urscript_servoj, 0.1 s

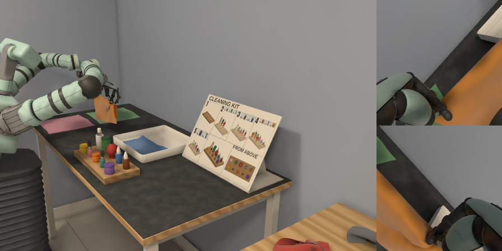R joints 126 62 -79 108 109 -98 105, 574 -94 993, 0 0 -100, 100 1 0, 0, tips 10 41 101, 17 32 101, 3 49 105. L joints 127 63 -79 111 110 -100 108, 562 96 994, 0 0 -100, -100 -1 0, 0, tips 9 -49 97, 16 -30 100, 4 -58 103. Torso joints 109. Base. Camera -110 -1748 1461, 54 78 -32, 83 -56 0
servoj([2.1928, 1.0837, -1.3797, 1.8794, 1.9068, -1.7102, 1.8242]) # right
rq_move(255) # right
set_thumb([0.010, 0.041, 0.101]) # right
set_index([0.017, 0.032, 0.101]) # right
set_middle([0.003, 0.049, 0.105]) # right
servoj([2.2092, 1.1003, -1.3844, 1.9287, 1.9251, -1.7429, 1.8931]) # left
rq_move(255) # left
set_thumb([0.009, -0.049, 0.097]) # left
set_index([0.016, -0.030, 0.100]) # left
set_middle([0.004, -0.058, 0.103]) # left
set_torso([0.109])
set_base([0.000, 0.000, 0.0000])

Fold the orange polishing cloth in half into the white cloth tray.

servoj([2.1912, 1.0880, -1.3786, 1.8820, 1.9061, -1.7085, 1.8222]) # right
set_thumb([0.017, 0.061, 0.089]) # right
set_index([0.014, 0.019, 0.093]) # right
set_middle([0.004, 0.036, 0.099]) # right
servoj([2.2114, 1.0963, -1.3856, 1.9269, 1.9263, -1.7450, 1.8957]) # left
set_thumb([0.016, -0.063, 0.089]) # left
set_index([0.015, -0.018, 0.092]) # left
set_middle([0.004, -0.054, 0.102]) # left
set_base([0.000, -0.004, -0.0003])
